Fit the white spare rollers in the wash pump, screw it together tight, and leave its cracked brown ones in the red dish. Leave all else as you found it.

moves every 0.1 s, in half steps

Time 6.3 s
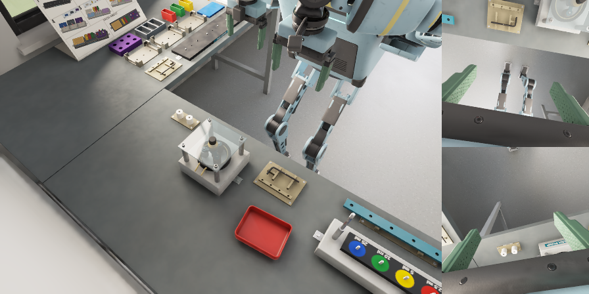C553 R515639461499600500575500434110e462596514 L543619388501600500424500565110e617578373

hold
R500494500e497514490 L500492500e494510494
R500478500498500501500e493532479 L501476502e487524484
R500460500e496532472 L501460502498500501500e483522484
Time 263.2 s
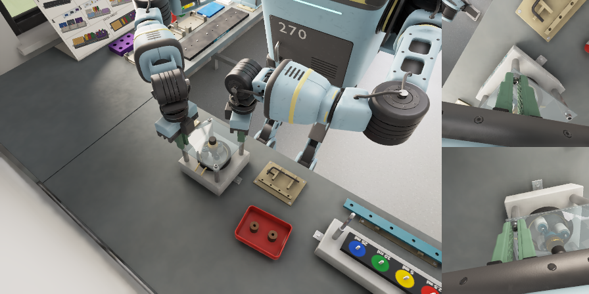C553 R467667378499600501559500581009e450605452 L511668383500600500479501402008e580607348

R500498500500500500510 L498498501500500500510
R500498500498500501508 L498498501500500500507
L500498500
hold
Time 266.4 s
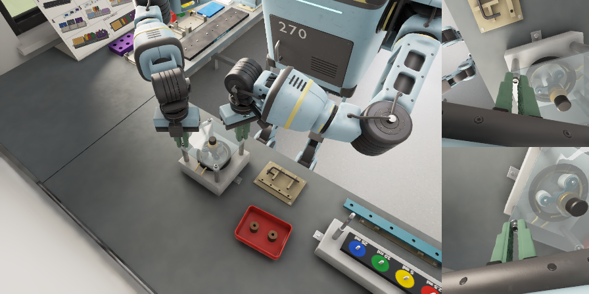C553 R467667378499600501600501503009e450603452 L511668383501600500410501457009e580623352

hold
hold
R500500500500532500500 L500500500501532502500
R500500500500576500500 L500500500501578502500e501482493
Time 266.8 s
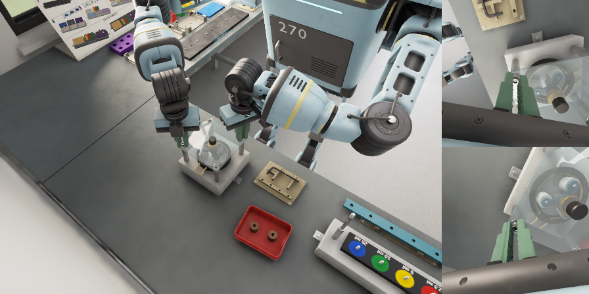C553 R467667378499600500600501497009e450603452 L511668383500600500407501462008e581623351

R500500500500604500500 L500500500500604500500
R500500500500612500500 L500500500500610500500
R500500500500612500500e500494500 L500500500500612500500
R500500500500612500500 L500500500498614501500
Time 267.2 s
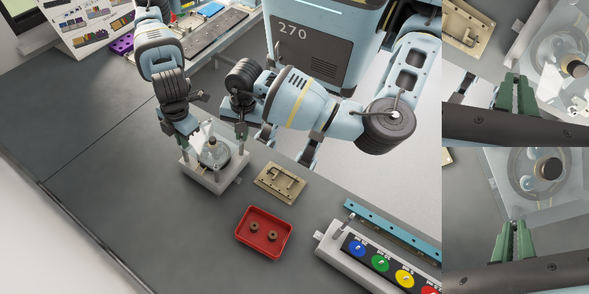C553 R467667378499600500566501425009e450603452 L511668383501600500409500542008e581619350

R500500500500612500500 L500500500500612500500e500480496
R500500500500614500500 L500500500500612500500
R498500501500614500500 L500500500500614500500
R498500501500612500500 L500500500500614500500
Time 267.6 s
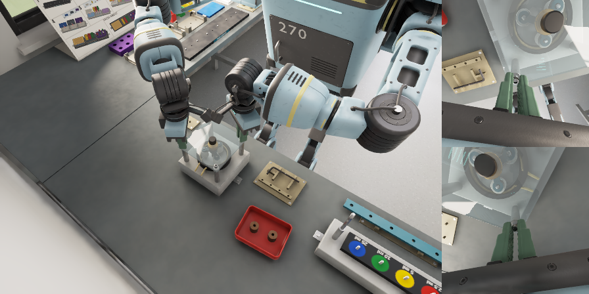C553 R467667378499600500487500401009e450603452 L511668383500600500472500596008e581616350

R498500501500612500500 L500500500500612500500e499484498
R498500501500614500500 L500500500500612500500
R498500501500614500500 L500500500500612500500
R498500501501612502500 L500500500500612500500
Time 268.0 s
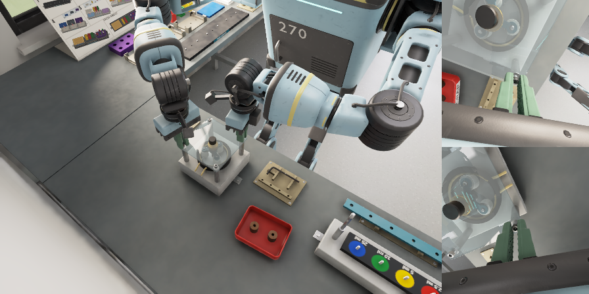C553 R467667378499600500416499445009e450604452 L511668383500600500554500584008e580613349

R498500501501612502500e499496498 L500500500500614500500e499486498
R498500501500614500500 L500500500500614500500
R499500503500614500500 L500500500500612500500
R501500502500612500500 L500500500500612500500
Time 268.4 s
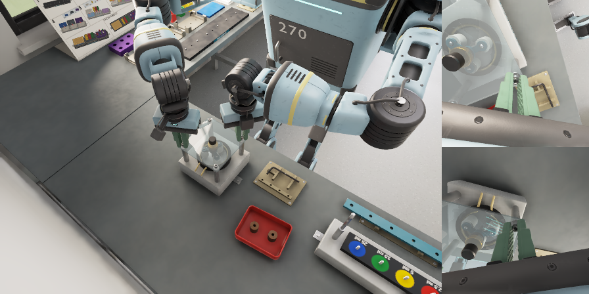C553 R467667378499600500404499528009e450604452 L511668383500600500599500514008e580611349

R501500502500612500500 L500500500498614501500e499488498
R501500502500612500500 L500500500498612501500
R501500502500612500500e500496500 L498500501500612500500
R501500502500614500500 L498500501500614500500
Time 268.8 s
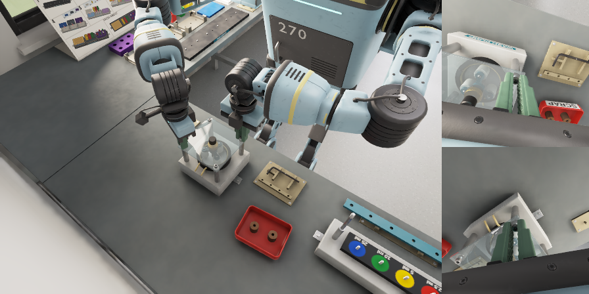C553 R467667378499600500458499591009e450604452 L511668383500600500575500434008e580609349

R501500502500612500500 L500500500500612500500
R500500500500612500500 L500500500500612500500e500490500
R500500500500612500500 L500500500500612500500
R500500500500592500500 L500500500500592500500
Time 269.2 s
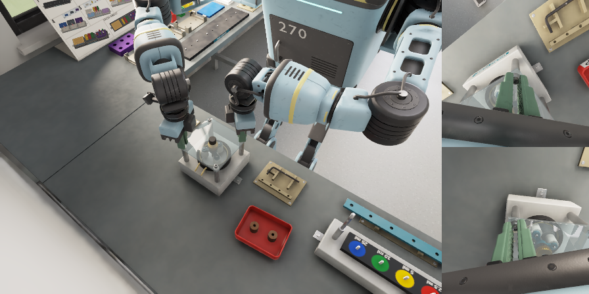C553 R467667378499600500541500591009e450604452 L511668383500600500499500400008e580608349

R500500500500546500500 L500500500500546500500
R500500500500512500500 L500500500500512500500
hold
hold
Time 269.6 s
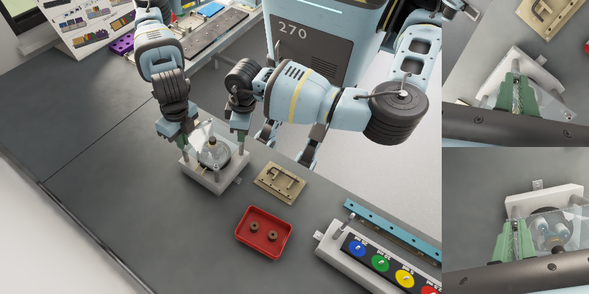C553 R467667378499600501559500581009e450604452 L511668383500600500479500402008e580608349

R500500500500500500510 L500500500500500500510
R500500500500500500508 L500500500500500500508
hold
hold
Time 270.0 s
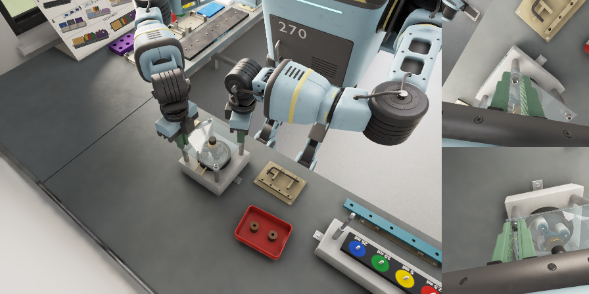C553 R467667378499600501559500581009e450604452 L511668383500600500479500402016e580608349

hold
hold
hold
hold
R500500500500478500500 L500500500500478500500
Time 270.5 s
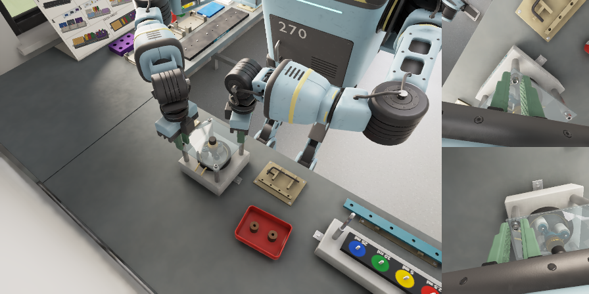C553 R467667378499600501559500581017e450604452 L511668383500600500479500402016e580608349

R500500500500434500500 L500500500500434500500e500498500
R500500500500400500500 L500500500500400500500
R500500500500390500500 L500500500500390500500
R500502500500388500500 L500500500500388500500
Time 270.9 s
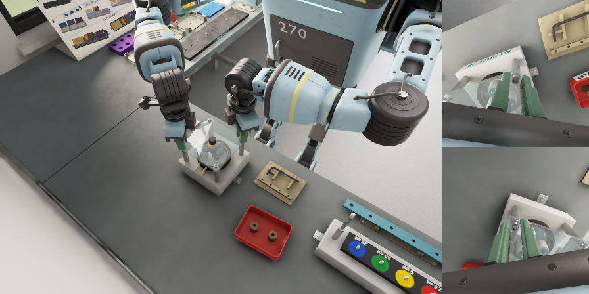C553 R467667378499600500498499600017e450604452 L511668383500600500542500409016e580608349

R500500500500386500500 L500500500500386500500e500504500
R500500500500386500500 L498500501500386500500
R500500500500388500500e499492498 L500500500500388500500
R500500500500388500500 L500500500500388500500
